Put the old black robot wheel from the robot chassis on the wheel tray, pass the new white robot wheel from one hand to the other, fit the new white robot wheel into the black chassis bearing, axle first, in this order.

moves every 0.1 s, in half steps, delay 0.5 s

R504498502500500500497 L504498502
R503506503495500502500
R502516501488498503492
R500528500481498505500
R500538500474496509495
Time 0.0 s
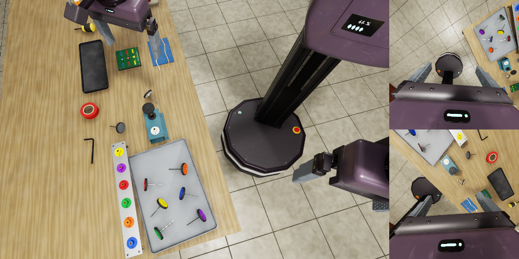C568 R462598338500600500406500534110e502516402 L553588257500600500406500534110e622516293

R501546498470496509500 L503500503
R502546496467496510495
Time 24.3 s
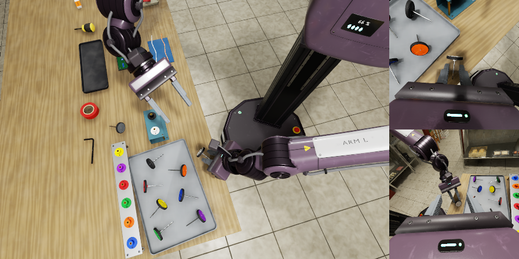C568 R488624309559552438422515439061e487571418 L507676295452582532554499584024e608582281

hold
hold
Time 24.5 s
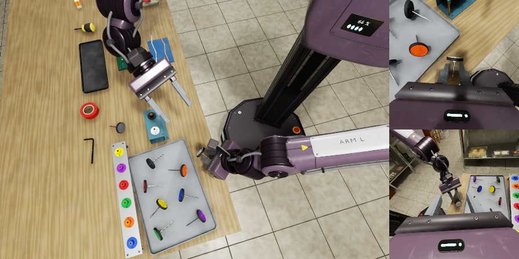C568 R487624309559552438422515439061e487571418 L506676295452582531554500584024e608582281

hold
hold
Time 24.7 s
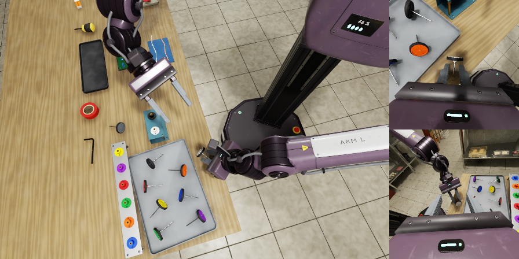C568 R488624309559552438422515439061e487571418 L506676295452582531554500584024e608582281

hold
hold
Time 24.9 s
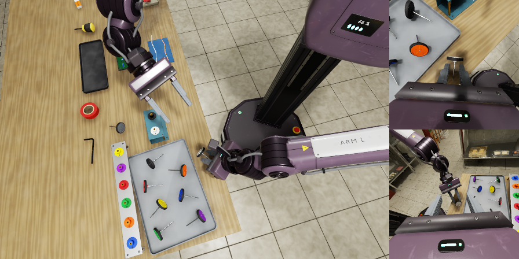C568 R488624309559552438422515439061e487571418 L506677295452582531554500584024e608583281

hold
L502474501
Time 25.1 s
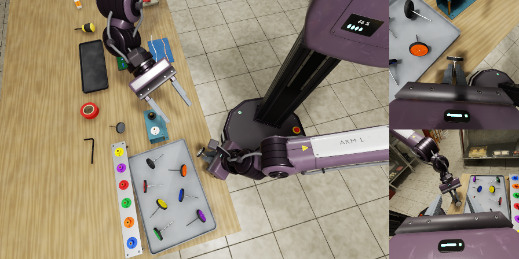C568 R487624309559552438422515439061e487571418 L506677295452582531554500584003e608583281

L501450503501500503500
L498426504506500511500
L495412507513498521500
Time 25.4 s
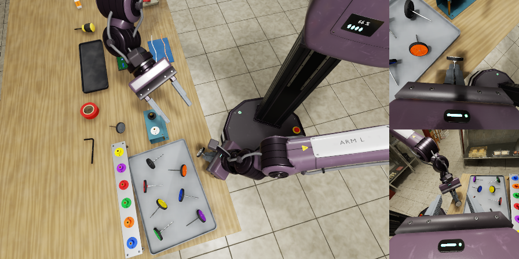C568 R488624309559552438422515439061e487571418 L506677295452582531554500584002e608583281

L492406509517498527500
L488410512520498530500
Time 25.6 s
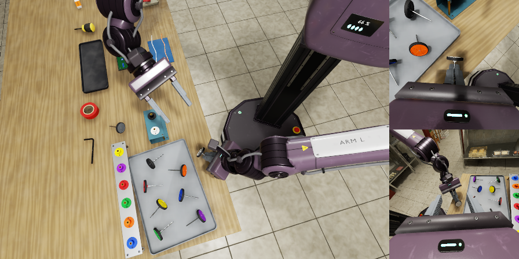C568 R488624309559552438422515439061e487571418 L506677295452582531554500584002e608583281

L484424511520500530500e536512483
L484440513520500530500e528522490
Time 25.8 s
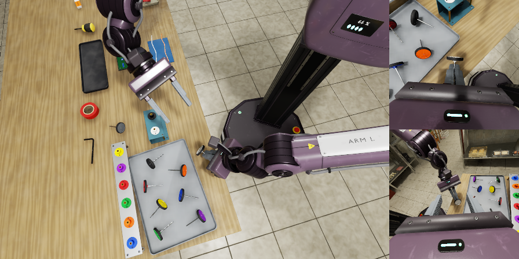C568 R487624309559552438422515439061e487571418 L506669295450581532554500584002e609580279

L482456516519498532500e526536496
L483466514519498532500
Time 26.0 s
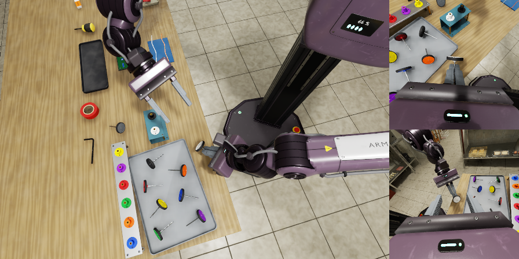C568 R488624309559552438422515439061e487571418 L505659296443574535553501585002e614577275

L484470513519498532500
L484474513519498532500
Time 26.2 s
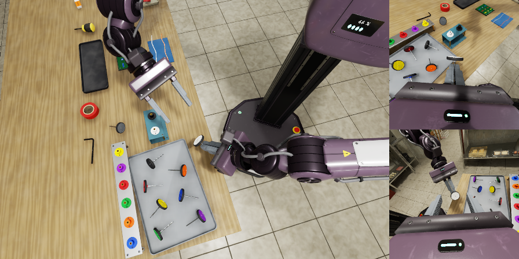C568 R488624309559552438422515439061e487571418 L503650297435564540552500585002e620577271

L484476513518498529500
L484476511517498527500
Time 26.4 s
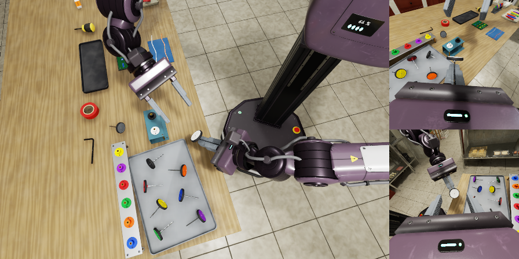C568 R487624309559552438422515439061e487571418 L501644298428553544552500585002e624579270

L489480510515498522500
L495486507509498515500
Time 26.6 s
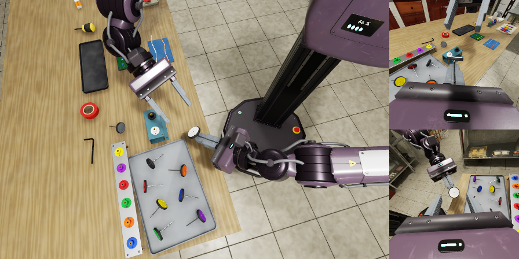C568 R487624309559552438422515439061e487571418 L499641299423544546552500585002e626584270

L498492504503498508500
hold
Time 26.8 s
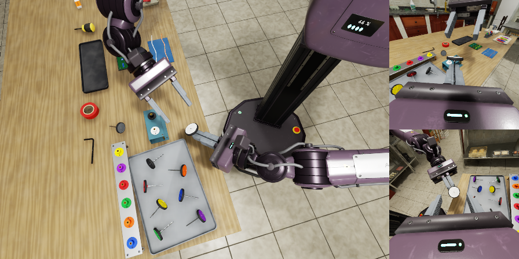C568 R488624309559552438422515439061e487571418 L497638301417528549551500586002e628590271

hold
R512506492500500500496 L504498502
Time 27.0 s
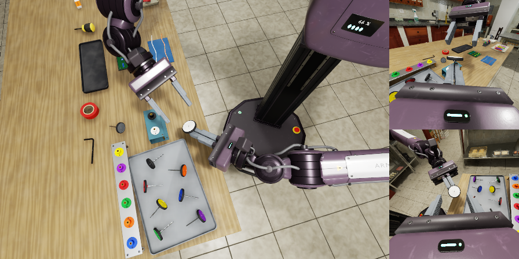C568 R488624309559552438422515439061e487571418 L495635302415517550550500586002e628596273

R521514481500498500495
R526518476
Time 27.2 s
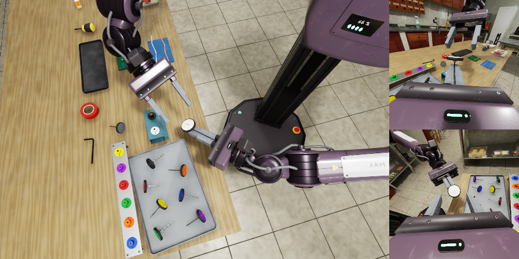C568 R487624309559552438422515439061e487571418 L494634302414511550550500587002e628599275

R526518476
R521514481
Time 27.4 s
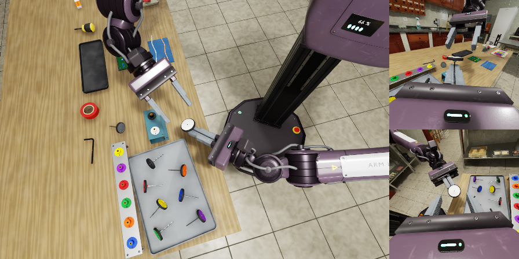C568 R488624309559552438422515439061e487571418 L494634302414511549550500587002e628599275

R519512486
R512506492
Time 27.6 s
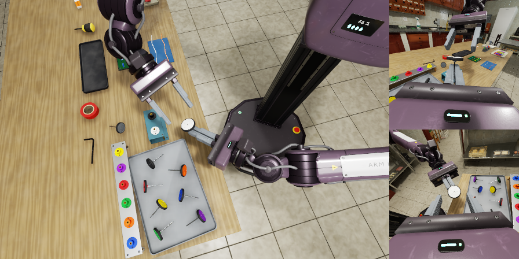C568 R489625307559552438423516439061e487571418 L494634303414511549550500587002e628599275

hold
hold
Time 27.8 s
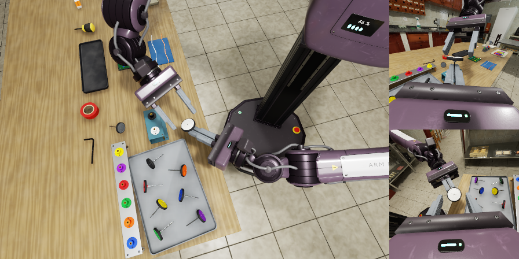C568 R492627304560552439423516438056e486571416 L494634302414511549550500587002e628599275

R501498503498500499460
R504498502498500499460
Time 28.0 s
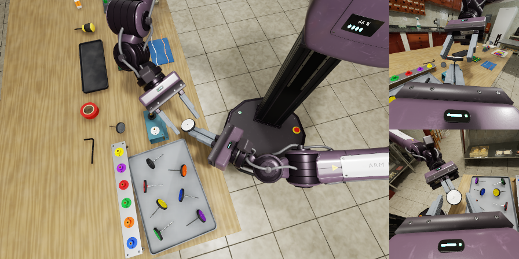C568 R493629302560552439423515438056e485571415 L494634302414511549550500587002e628599275

R504498502500500500460
hold
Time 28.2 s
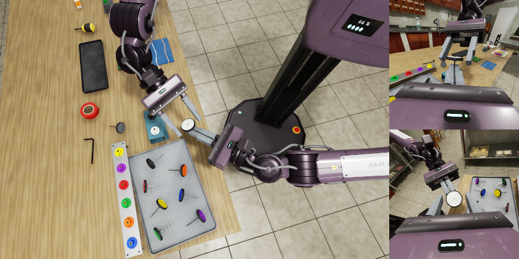C568 R494630301560552439423515438056e485571414 L494634302414511549550500587002e628599275

hold
R502498501500500500460
R502498501500500500490
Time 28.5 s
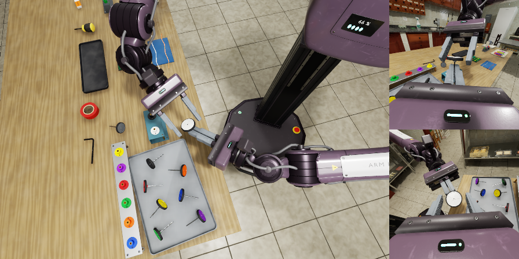C568 R494630302560551438423515438056e485571414 L494634302414511549550500587002e628599275

R504498502500500500490
R504498502500500500490
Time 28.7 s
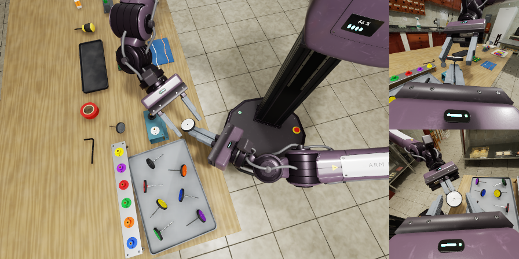C568 R494630302560551438423515438056e485571414 L494634302414511549550500587002e628599275

hold
hold
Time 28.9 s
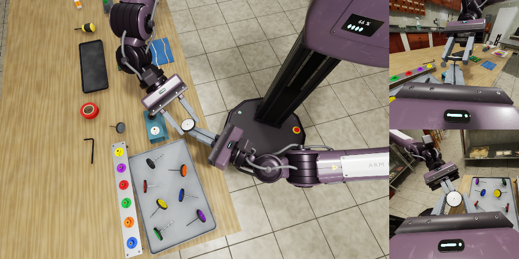C568 R494630302560551438423515438039e485571414 L494634302414511549550500587002e628599275

hold
hold
L504498502501500503520
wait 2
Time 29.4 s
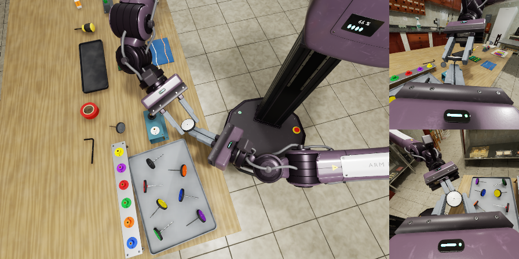C568 R494630302560551438423516438039e485571414 L494634302414511549550500587002e628599275

hold
hold
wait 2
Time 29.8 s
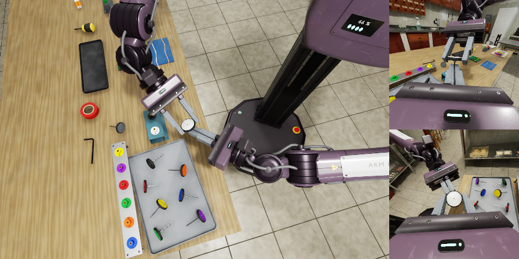C568 R494630301560551438423516438039e485571414 L494634302414511549550500587002e628600275

hold
L510498498
